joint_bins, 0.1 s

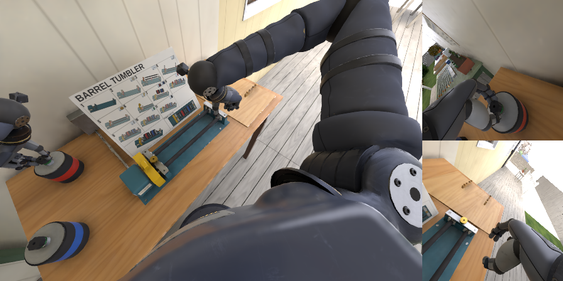R joints 112 41 -115 128 80 -105 151, 427 -226 1016, 0 0 -100, 38 -92 0, 42, tips 15 18 124, 23 75 125, 6 75 125, -10 40 66, -22 39 60. L joints 85 56 -92 95 57 -106 125, 539 413 965, 0 0 -100, -3 -100 0, 22, tips 15 -27 124, 24 -64 125, 7 -63 125, -10 -43 56, -22 -42 50. Torso joints 711. Base. Camera 112 -30 1407, 47 -22 -85, -43 -90 0

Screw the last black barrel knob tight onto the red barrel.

128 128 128 128 128 128 127 111 128 128 128 128 128 128 128 128 128 128 128 128 128 128 128 127 142 128 142 118 153 92 20 128 128 128 128 128 128 128 128 128 128 128 128 128 128 128 128 128 128 128
